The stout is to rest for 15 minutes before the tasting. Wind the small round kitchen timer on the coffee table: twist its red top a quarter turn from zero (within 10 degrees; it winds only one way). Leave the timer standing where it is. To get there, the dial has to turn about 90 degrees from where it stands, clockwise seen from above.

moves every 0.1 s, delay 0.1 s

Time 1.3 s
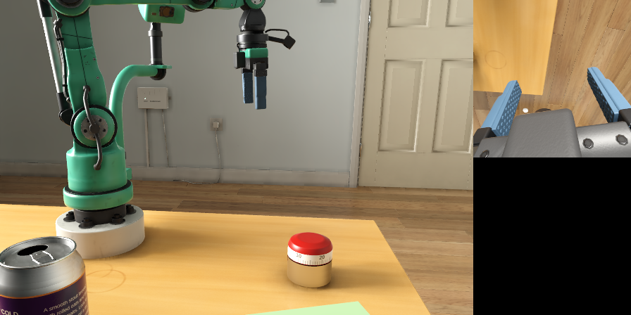C512 R506517441504600506478495597076

hold
R501500497500503499500
R501501493501507499500
R502503486503516498500
R503505478504526496500
R504507469506536495500
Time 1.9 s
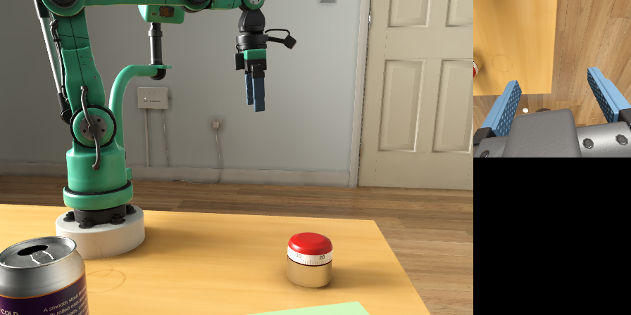C512 R506518437508599508494493600076

R504509463509542494500
R504510460511545495500
R504511458513546496500
R504512459514545497500
R503513460515545498500
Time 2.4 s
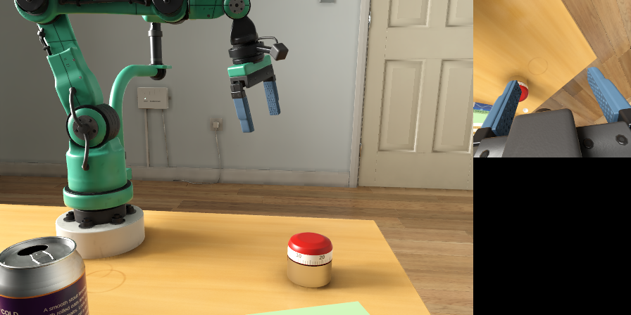C512 R508523417525596514564473572076

R503514461516545499500
R503515461517544500500
R503517460519544501500
R503518461520543502500
R504520463520542503500
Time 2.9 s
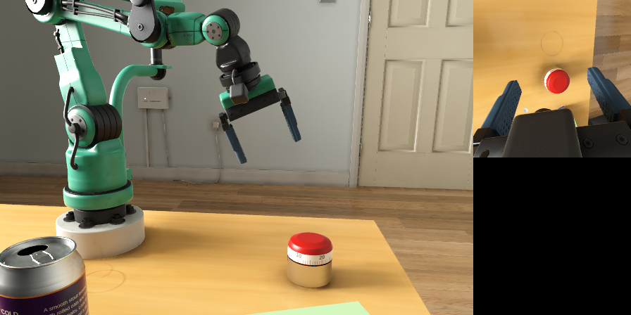C512 R510531396539590518592462494076

R506522463521542504500
R507524468521540505500
R508526473520538506500
R508526480518533506500
R509523488515527505500
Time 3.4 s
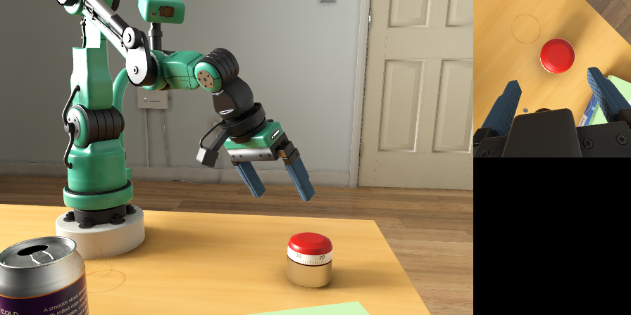C512 R513544379546586521562485423076

R508517495510520504500
R506511499506513503500
R503505501503506501500
R501502501
hold
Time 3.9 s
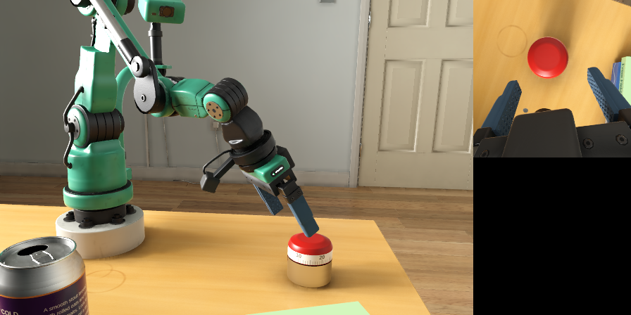C512 R516551377547586521540500408076

hold
hold
R502504502
R505508505500499500500
R508514507
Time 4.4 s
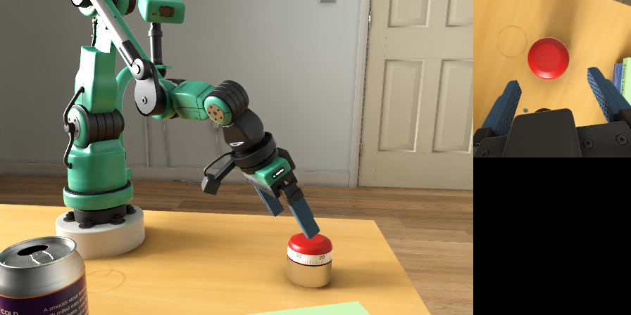C512 R517552378547586521541500409076

R510518507500498500500
R511519507
R510518506
R508514504
R505510502500500500460
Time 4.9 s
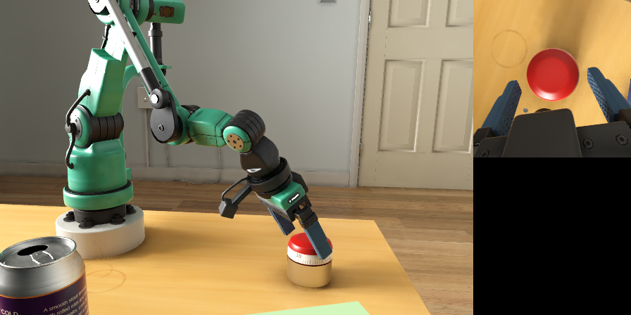C512 R522561381547586522542500409076

R503506501500500500460
R501503501500500500460
R500500500500500500460
R500500500500500500490
R500500500500500500490
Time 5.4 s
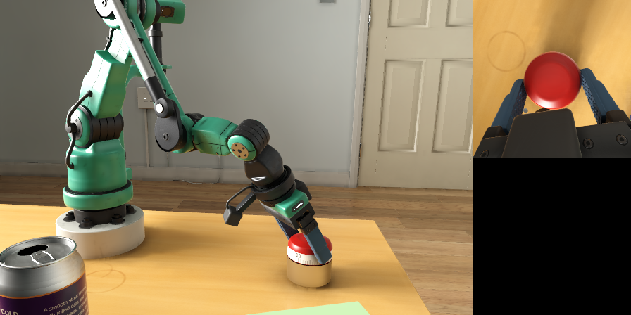C512 R523563382547586522542500409061

R500500500500500500490
hold
hold
hold
hold
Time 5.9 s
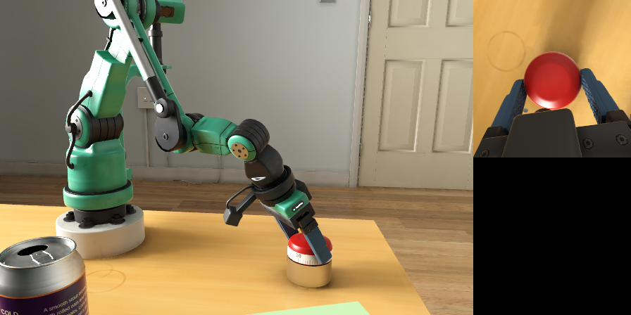C512 R523563382547586522542500409061

R500501500
R500503500
R500504500500503500500
R500504500500507501500
R500505500500512501500
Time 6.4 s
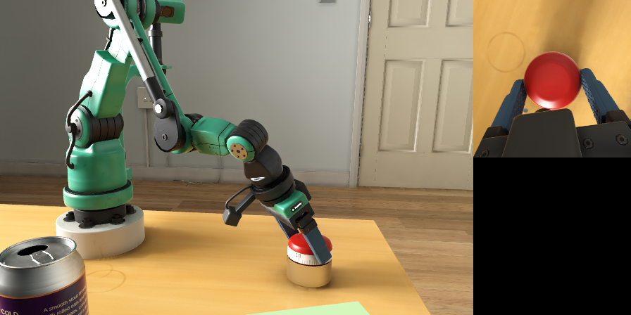C512 R523563382548585521540500408061

R500505500500517501500
R500504500500520501500
R500504500500521501500
R501505500500521501500
R501505500500520501500
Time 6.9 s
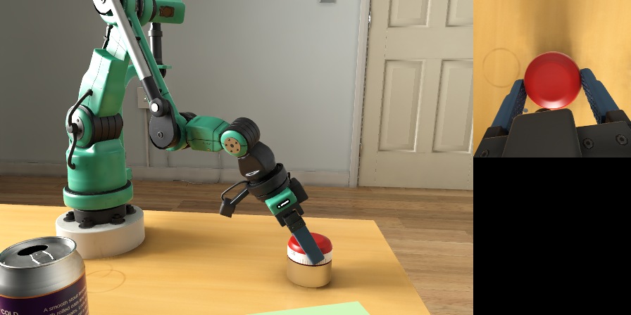C512 R523563382552585505509500400061

R500505500500521501500
R500504500500521501500
R500504500500521501500
R500505500500520501500
R500505500500520501500
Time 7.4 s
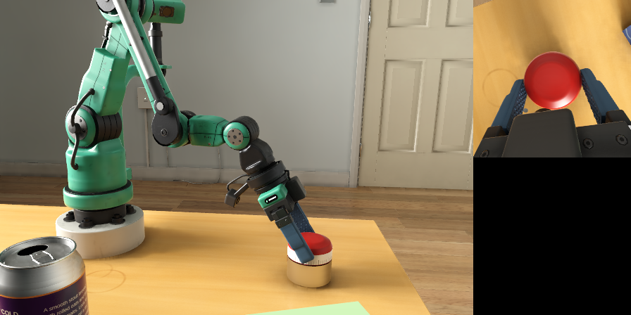C512 R523563382550585486473500404061

R500504500501520502500
R500504500501521502500
R500505500501521501500
R500505500500521501500
R500505500500521501500
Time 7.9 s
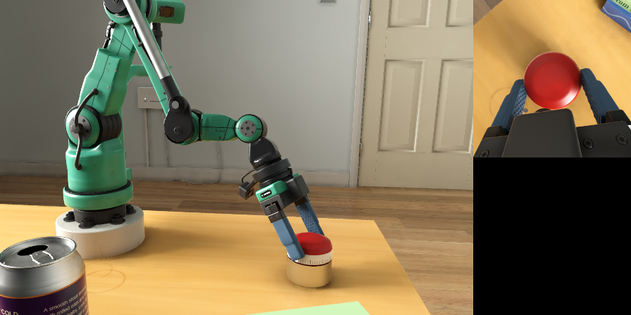C512 R523563382542585469441500420061

R500504500501521501500
R500504500501521501500
R500504500501520500500
R500505500501520500500
R500505500501517500500
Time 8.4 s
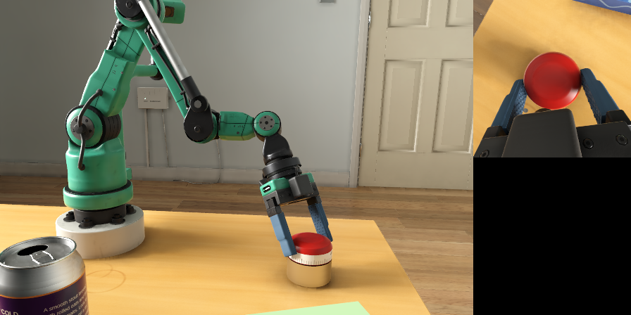C512 R523563382528585456416500446061

R500505500501512500500
R500505500501507501500
hold
hold
R500503500
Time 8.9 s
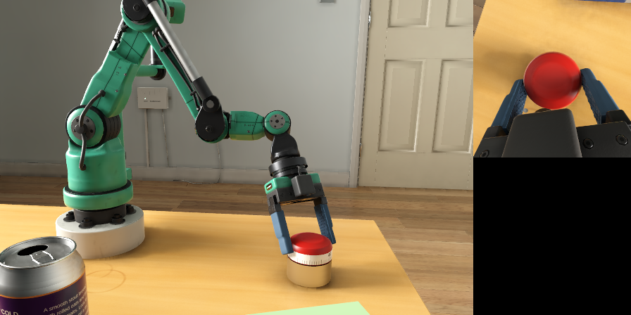C512 R523563382521585452408500460061

R500502500501501500515
hold
hold
hold
R500499500
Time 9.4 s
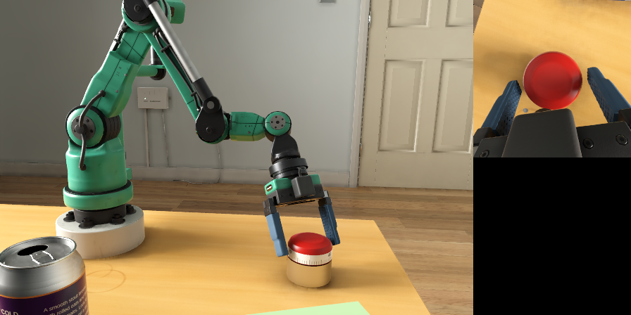C512 R523564382521586453408500461076

R499495503
R497489507500499500500
R494480513500497500500
R491474518500496500500
R488471523500496500500
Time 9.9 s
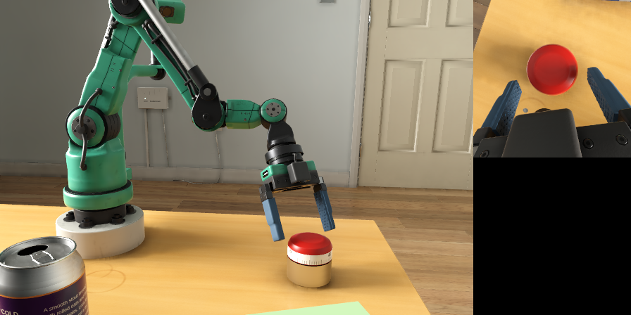C512 R521557386522586453409500458076

R487472523500496500500
R489478519500497501500
R492485513500498500500
R495492507500499500500
hold
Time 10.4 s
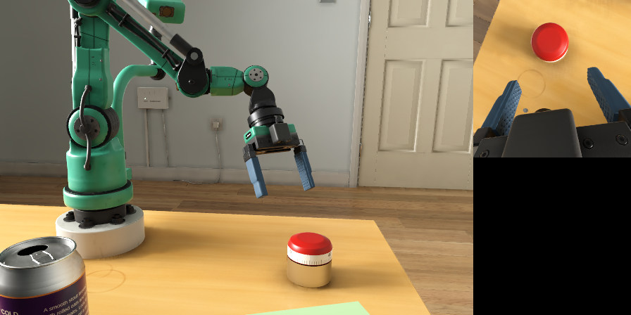C512 R516546395524586455412500453076

hold
hold
hold
hold
hold
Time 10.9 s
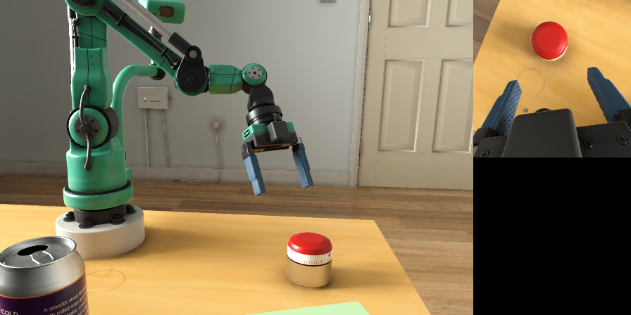C512 R515546396524586455412500453076

hold
hold
hold
hold
hold
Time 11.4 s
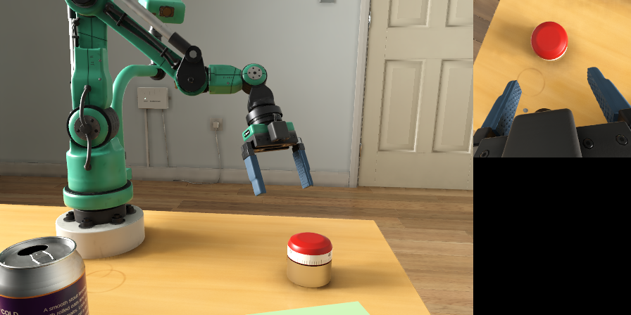C512 R515546396524586455412500453076

hold
hold
hold
hold
hold
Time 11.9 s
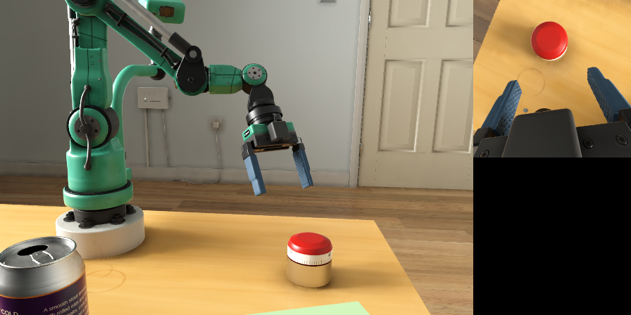C512 R515546396524586455412500453076

done
